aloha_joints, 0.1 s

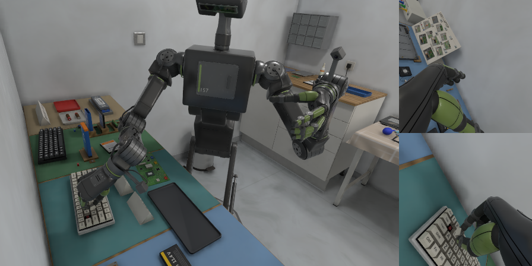R joints 44 17 -34 74 -10 -100 44, 580 -300 73, -22 -35 -91, 81 -58 3, 2, tips 15 35 124, 16 60 126, 6 44 65, -10 43 58, -22 41 53. L joints 39 30 7 118 -120 79 -94, 524 201 433, 33 -93 -17, -92 -36 14, 96, tips 15 12 123, 21 -106 124, 4 -106 125, -13 -107 122, -28 -104 102. Torso joints 449. Base. Camera 1076 79 633, -88 -12 -46, -17 98 8
[0.689, 0.520, 0.118, 2.067, -2.088, 1.385, -1.644, 1.00, 0.015, 0.012, 0.123, 0.021, -0.106, 0.124, 0.004, -0.106, 0.125, -0.013, -0.107, 0.122, -0.028, -0.104, 0.102, 0.770, 0.296, -0.595, 1.291, -0.179, -1.753, 0.771, 0.02, 0.015, 0.035, 0.124, 0.016, 0.060, 0.126, 0.006, 0.044, 0.065, -0.010, 0.043, 0.058, -0.022, 0.041, 0.053, 0.449, 0.000, 0.000, 0.000]

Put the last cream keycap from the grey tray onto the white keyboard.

[0.688, 0.520, 0.119, 2.068, -2.087, 1.385, -1.644, 1.00, 0.015, 0.012, 0.123, 0.021, -0.106, 0.124, 0.004, -0.106, 0.125, -0.013, -0.107, 0.122, -0.028, -0.104, 0.102, 0.859, 0.209, -0.561, 1.035, -0.245, -1.776, 0.920, 0.00, 0.015, 0.043, 0.122, 0.017, 0.053, 0.123, 0.006, 0.044, 0.065, -0.010, 0.043, 0.057, -0.021, 0.041, 0.053, 0.449, 0.000, 0.000, 0.000]
